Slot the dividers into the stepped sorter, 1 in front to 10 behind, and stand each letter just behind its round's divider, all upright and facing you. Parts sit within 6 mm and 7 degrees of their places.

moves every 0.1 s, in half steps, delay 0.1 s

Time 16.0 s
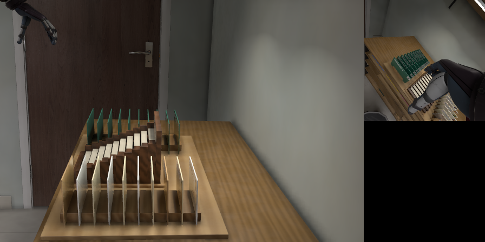C515 R386530597500600500593500537080t513490603i518589604m503590605r489590602l476588586e388465528

hold
B500503499
B501511495
R498500504 B503522490
B504533484
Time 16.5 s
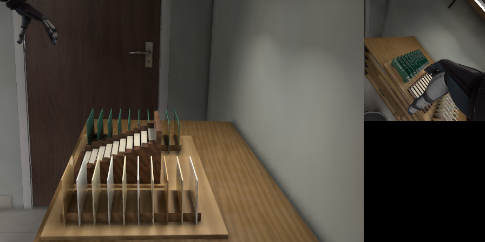C515 R386530598500600501593500536080t513490603i518589604m503590605r489590602l476588586e387465529

B506542480
B507550477
B508556474
B508561471
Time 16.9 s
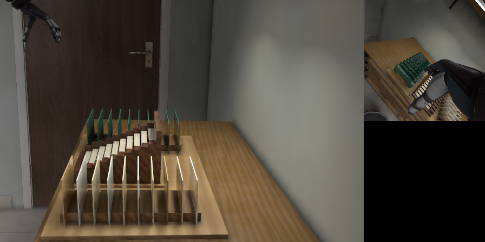C515 R385530612500600500595500531080t513490603i518589604m503590605r489590602l476588586e382465544

B509565469
B509566469
B510565470
B509563470
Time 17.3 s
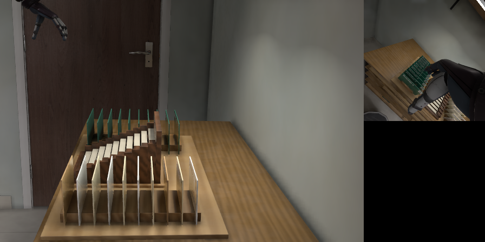C515 R385530637500600500598500521080t513490603i518589604m503590605r489590602l476588586e376465566

B508560472
B507554474
B507546478
B505538482
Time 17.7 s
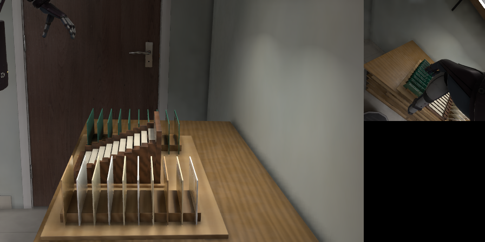C515 R387530658500600500599500513080t513490603i518589604m503590605r489590602l476588586e372465587

B503528487
B502518492
hold
hold
